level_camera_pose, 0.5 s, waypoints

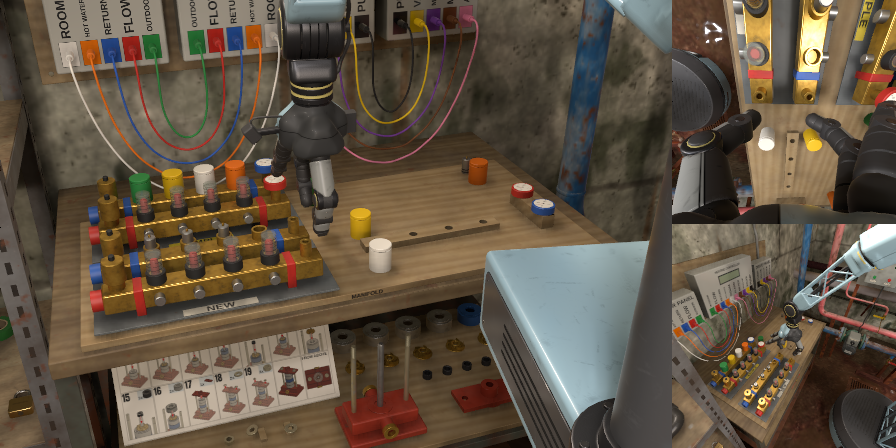R -45 507 985, -2 100 5, -28 -6 96, 61, tips 0 -43 175, 30 121 161, 0 41 178, -30 125 157. Camera 630, -1 48 88, 100 2 0
R489627496498600505472494596061t500500500i500500500m500500500r500500500

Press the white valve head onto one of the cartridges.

R514632496502600505533494594061i500504496r500499501
